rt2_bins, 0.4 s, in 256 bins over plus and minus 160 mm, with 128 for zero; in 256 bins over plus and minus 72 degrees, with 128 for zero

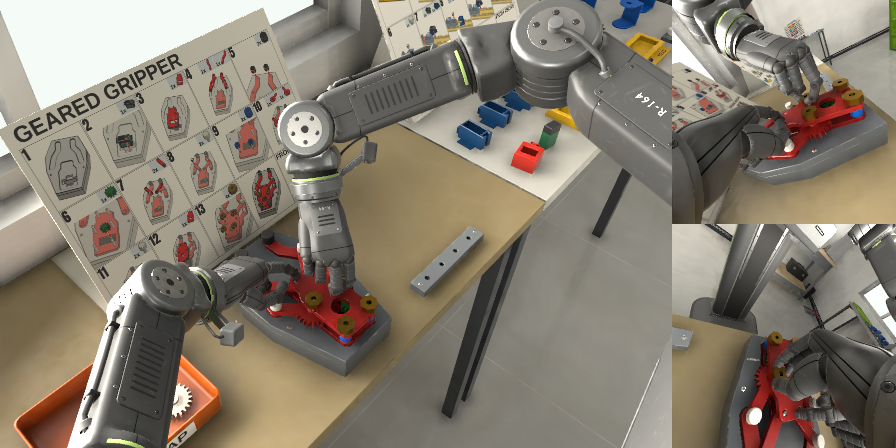R 491 -94 76, 0 -1 -100, -77 64 -1, 7, tips 11 30 103, 21 50 105, 4 50 104, -8 34 53, -18 33 48. L 540 -16 53, -21 -27 -94, -21 95 -22, 0, tips 28 -65 79, 25 -94 101, 5 -34 54, -8 -31 49, -19 -31 46. Base. Camera 199 316 701, 40 -56 -72, -80 -59 1

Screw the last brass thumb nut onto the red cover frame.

0 128 127 128 128 127 61 255 127 124 131 129 130 129 128 129 129 128 128 126 128 128 126 127 127 128 128 128 128 255 128 128 128 128 128 128 128 128 128 128 128 128 128 128 128 128 128 128
